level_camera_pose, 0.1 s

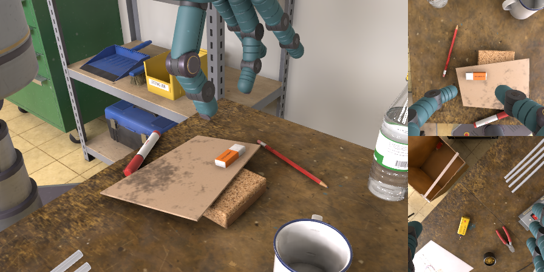R -474 111 78, 0 100 0, 100 0 9, 202, tips 0 -119 232, 37 116 235, 0 116 235, -37 116 235. L 28 273 559, 12 99 -10, -62 0 -78, 71, tips 0 51 232, 37 -161 209, 0 -48 235, -37 -157 213. Camera 436, -2 54 84, 100 3 0
R381528270500600500600500509202t500500500i500500500m500500500r500500500 L507568390512599490438500422071t500500500i500500500m500500500r500500500

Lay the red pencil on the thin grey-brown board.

R382523269500600500600500509202 L507563390511599490438500422072i500496497r500496496
